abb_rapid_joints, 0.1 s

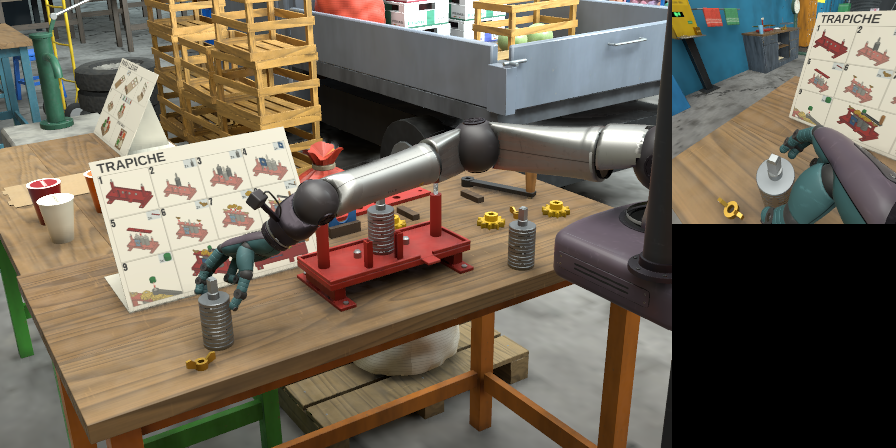R joints -22 94 86 70 48 -48 -75, 443 644 91, -17 58 -80, 96 28 0, 71, tips 15 4 124, 24 90 126, 7 91 125, -10 40 66, -22 39 60. Torso joints 741. Base. Camera -736 1049 707, 81 -44 -37, -49 -87 -5
MoveAbsJ [-21.9,94.4,86.3,70.0,48.3,-48.1,-74.6], vmax, fine, tool0;
g_MoveTo 71.4;
Set_thumb [14.7,3.9,124.1];
Set_index [23.8,90.1,125.6];
Set_middle [6.5,90.5,125.5];
Set_ring [-10.0,39.8,65.8];
Set_little [-21.6,39.1,59.6];
Set_torso [741.2];
Set_base [0.0,0.0,0.0];

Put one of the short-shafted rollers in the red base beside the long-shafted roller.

MoveAbsJ [-23.5,95.6,85.8,68.1,47.0,-47.3,-73.8], vmax, fine, tool0;
g_MoveTo 71.5;
Set_thumb [14.8,3.6,124.1];
Set_index [23.7,90.3,125.6];
Set_middle [6.5,90.7,125.5];
Set_ring [-10.1,39.9,65.2];
Set_little [-21.1,39.2,59.0];
